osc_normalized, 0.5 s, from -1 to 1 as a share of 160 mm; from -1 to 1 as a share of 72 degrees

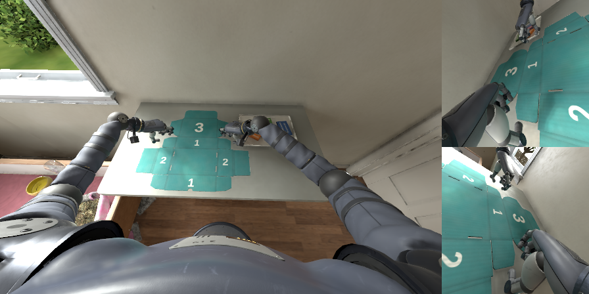R 572 1 872, 5 9 -99, 53 84 11, 30, tips 16 16 107, 16 78 107, 6 43 74, -10 40 66, -21 39 60. L 555 333 872, 6 -8 -100, -61 79 -10, 30, tips 16 -16 107, 16 -78 107, 6 -44 75, -10 -40 66, -22 -39 60. Base. Head 5 56. Camera 121 6 1482, 55 5 -83, 8 -100 0

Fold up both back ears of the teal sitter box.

[0.001, 0.001, -0.160, 0.000, 0.000, 0.000, 0.38, 0.000, 0.000, 0.000, 0.000, 0.000, 0.000, 0.000, 0.000, 0.000, 0.000, 0.000, 0.000, 0.000, 0.000, 0.000, 0.001, 0.003, -0.159, 0.000, 0.000, 0.000, 0.37, 0.000, 0.000, 0.000, 0.000, 0.000, 0.000, 0.000, 0.000, 0.000, 0.000, 0.000, 0.000, 0.000, 0.000, 0.000, 0.000, 0.000, 0.000, 0.000, 0.000]
